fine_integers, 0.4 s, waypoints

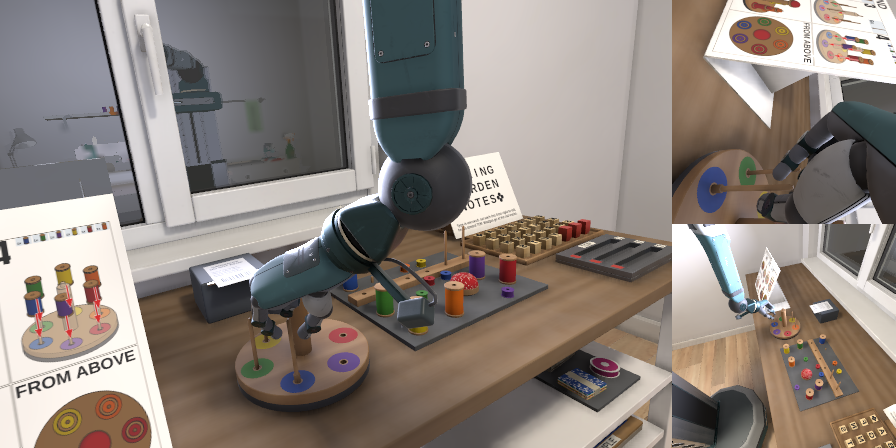R 494 307 92, 51 -10 -86, 39 91 12, 8, tips 15 31 124, 15 63 125, 6 44 74. Base. Camera 97 427 323, 87 -42 -26, -45 -89 -9
49431,30688,9170,5656,25372,178,759,1510,3096,12397,1546,6303,12516,642,4406,7374,0,0,0

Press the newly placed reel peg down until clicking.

49661,30702,9272,6899,25817,538,793,1523,3068,12402,1503,6344,12529,637,4404,7308,1,0,1
